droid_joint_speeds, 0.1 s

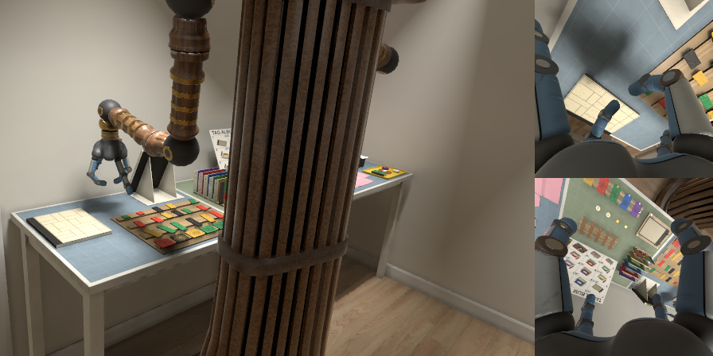R joints 78 77 -90 124 79 -97 -45, 534 -402 1246, 0 0 -100, 0 100 0, 195, tips 0 -110 179, 109 0 179, 0 109 179, -109 0 179. L joints -37 13 53 94 -11 -102 87, 603 299 919, 0 0 -100, 23 -97 0, 29, tips 0 24 163, 145 0 159, 0 -25 163, -145 0 159. Torso joints 610. Base. Camera -936 681 1470, 77 -56 -29, -56 -82 11

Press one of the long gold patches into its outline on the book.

[0.00, 0.00, 0.00, 0.00, 0.00, 0.00, 0.00, 0.00, 0.000, 0.000, 0.000, 0.000, 0.000, 0.000, 0.000, 0.000, 0.000, 0.000, 0.000, 0.000, -0.03, -0.03, 0.01, 0.04, 0.03, -0.02, 0.02, 0.85, 0.000, 0.000, 0.000, 0.000, 0.000, 0.000, 0.000, 0.000, 0.000, 0.000, 0.000, 0.000, 0.000, 0.000, 0.000, 0.00]
